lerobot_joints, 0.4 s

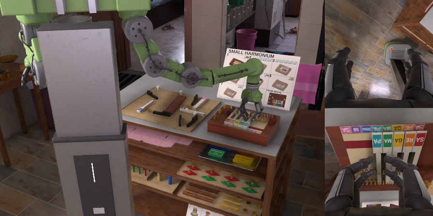R joints 78 21 31 44 140 119 4, 186 -709 873, 0 1 -100, 54 84 1, 23, tips 18 -19 147, 18 19 146, -18 20 147, -18 -19 147. L joints 26 -35 92 60 69 -158 134, 398 348 1011, 0 0 -100, 0 -100 0, 126, tips 18 74 147, 18 -74 147, -18 -74 147, -18 74 147. Torso joints 772. Base. Camera -1350 -281 1715, 89 0 -45, -2 -100 -4
{"right_j1.pos": 78.5, "right_j2.pos": 21.0, "right_j3.pos": 31.3, "right_j4.pos": 44.2, "right_j5.pos": 139.8, "right_j6.pos": 119.2, "right_j7.pos": 3.9, "right_grip.pos": 18, "right_thumb_x.pos": 18.4, "right_thumb_y.pos": -19.3, "right_thumb_z.pos": 146.5, "right_index_x.pos": 18.4, "right_index_y.pos": 19.5, "right_index_z.pos": 146.5, "right_middle_x.pos": -18.4, "right_middle_y.pos": 19.5, "right_middle_z.pos": 146.8, "right_ring_x.pos": -18.4, "right_ring_y.pos": -19.3, "right_ring_z.pos": 146.6, "left_j1.pos": 25.5, "left_j2.pos": -35.4, "left_j3.pos": 91.9, "left_j4.pos": 60.1, "left_j5.pos": 69.1, "left_j6.pos": -158.5, "left_j7.pos": 133.6, "left_grip.pos": 100, "left_thumb_x.pos": 18.4, "left_thumb_y.pos": 74.0, "left_thumb_z.pos": 146.6, "left_index_x.pos": 18.4, "left_index_y.pos": -74.1, "left_index_z.pos": 146.5, "left_middle_x.pos": -18.4, "left_middle_y.pos": -74.1, "left_middle_z.pos": 146.5, "left_ring_x.pos": -18.4, "left_ring_y.pos": 74.1, "left_ring_z.pos": 146.5, "t1.pos": 772.1, "forward.pos": 0.0, "left.pos": 0.0, "turn_left.pos": 0.0}

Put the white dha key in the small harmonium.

{"right_j1.pos": 78.5, "right_j2.pos": 20.5, "right_j3.pos": 33.0, "right_j4.pos": 44.4, "right_j5.pos": 138.4, "right_j6.pos": 121.4, "right_j7.pos": 2.5, "right_grip.pos": 19, "right_thumb_x.pos": 18.4, "right_thumb_y.pos": -20.0, "right_thumb_z.pos": 146.4, "right_index_x.pos": 18.4, "right_index_y.pos": 19.6, "right_index_z.pos": 146.5, "right_middle_x.pos": -18.4, "right_middle_y.pos": 20.3, "right_middle_z.pos": 147.0, "right_ring_x.pos": -18.4, "right_ring_y.pos": -20.1, "right_ring_z.pos": 146.6, "left_j1.pos": 25.5, "left_j2.pos": -35.4, "left_j3.pos": 91.9, "left_j4.pos": 60.1, "left_j5.pos": 69.1, "left_j6.pos": -158.5, "left_j7.pos": 133.6, "left_grip.pos": 100, "left_thumb_x.pos": 18.4, "left_thumb_y.pos": 74.0, "left_thumb_z.pos": 146.6, "left_index_x.pos": 18.4, "left_index_y.pos": -74.1, "left_index_z.pos": 146.5, "left_middle_x.pos": -18.4, "left_middle_y.pos": -74.1, "left_middle_z.pos": 146.5, "left_ring_x.pos": -18.4, "left_ring_y.pos": 74.1, "left_ring_z.pos": 146.5, "t1.pos": 772.1, "forward.pos": -0.1, "left.pos": -0.1, "turn_left.pos": 0.0}
